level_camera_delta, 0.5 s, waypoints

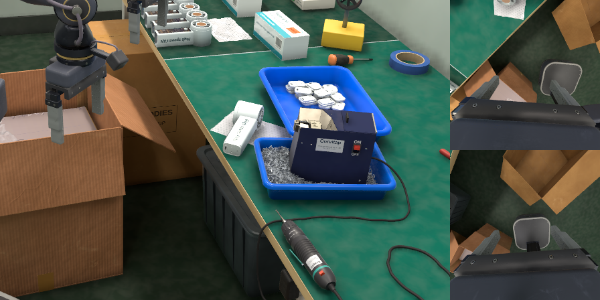R -208 672 1136, 0 100 0, -43 0 -90, 110. L -122 679 1573, 0 100 0, -43 0 -90, 110. Camera 903, 4 53 85, 100 -7 0

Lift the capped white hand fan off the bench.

R500500500 L538505483500483500465
